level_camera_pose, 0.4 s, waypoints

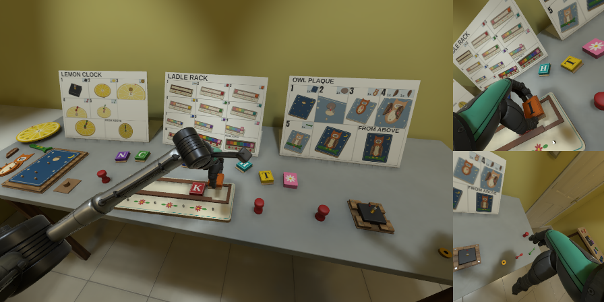R 474 224 183, 0 100 -1, 84 1 54, 96, tips 15 -12 123, 21 106 124, 4 106 125, -13 107 122, -28 104 102. L -44 416 383, 0 100 0, -13 0 -99, 40, tips 15 -18 124, 24 -73 125, 6 -73 125, -10 -42 56, -22 -41 51. Base. Head 11 32. Camera 494, -2 63 77, 100 3 0
R619556296500600499584501554096t500500500i500500500m500500500r500500500l500500500 L489604346500600500487500401040t500500500i500500500m500500500r500500500l500500500 B500500500 E500500

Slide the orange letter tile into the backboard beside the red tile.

R618556296 L492609343500600499486499401025t501489498i500506499m500505499
